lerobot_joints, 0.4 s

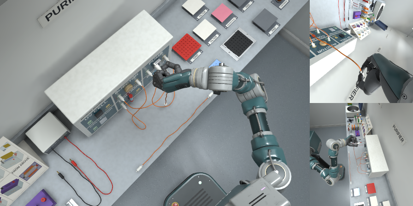R joints 73 37 -25 114 66 -86 -70, 576 -107 540, 95 -5 -32, -4 97 -25, 3, tips 18 33 106, 18 58 108, 6 45 63, -10 43 56, -22 42 51. Torso joints 795. Base. Camera 292 161 1483, 20 -19 -96, -65 -76 1
{"j1.pos": 72.8, "j2.pos": 36.5, "j3.pos": -24.8, "j4.pos": 114.2, "j5.pos": 66.3, "j6.pos": -85.7, "j7.pos": -69.7, "grip.pos": 3, "thumb_x.pos": 17.6, "thumb_y.pos": 33.4, "thumb_z.pos": 106.5, "index_x.pos": 18.3, "index_y.pos": 57.6, "index_z.pos": 108.5, "middle_x.pos": 6.2, "middle_y.pos": 44.7, "middle_z.pos": 62.9, "ring_x.pos": -10.4, "ring_y.pos": 42.9, "ring_z.pos": 55.9, "little_x.pos": -21.8, "little_y.pos": 41.6, "little_z.pos": 51.0, "t1.pos": 794.6, "forward.pos": 0.0, "left.pos": 0.0, "turn_left.pos": 0.0}

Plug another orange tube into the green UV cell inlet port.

{"j1.pos": 73.3, "j2.pos": 36.4, "j3.pos": -24.9, "j4.pos": 113.8, "j5.pos": 66.4, "j6.pos": -85.9, "j7.pos": -69.7, "grip.pos": 0, "thumb_x.pos": 17.5, "thumb_y.pos": 36.5, "thumb_z.pos": 104.5, "index_x.pos": 19.3, "index_y.pos": 51.6, "index_z.pos": 105.3, "middle_x.pos": 6.2, "middle_y.pos": 44.4, "middle_z.pos": 63.4, "ring_x.pos": -10.6, "ring_y.pos": 43.2, "ring_z.pos": 55.7, "little_x.pos": -21.4, "little_y.pos": 41.6, "little_z.pos": 51.0, "t1.pos": 794.6, "forward.pos": -0.1, "left.pos": 0.0, "turn_left.pos": 0.0}
